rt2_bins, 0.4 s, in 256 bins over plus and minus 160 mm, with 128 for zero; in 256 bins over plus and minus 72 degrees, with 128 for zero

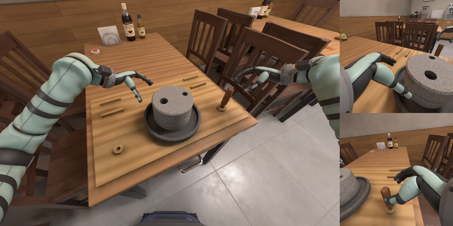R 636 -278 156, -13 76 -64, 99 17 0, 48, tips 13 9 104, 18 69 106, 4 70 105. L 600 92 153, -18 -67 -72, -97 26 0, 81, tips 13 11 103, 18 -89 104, 4 -90 105. Base. Head 0 31. Camera 264 -1 442, 62 0 -78, 0 -100 0

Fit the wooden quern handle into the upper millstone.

0 126 139 100 128 128 128 102 128 128 128 128 128 128 128 128 128 128 128 128 128 128 128 0 128 128 128 128 128 128 128 128 128 128 128 128 128 128
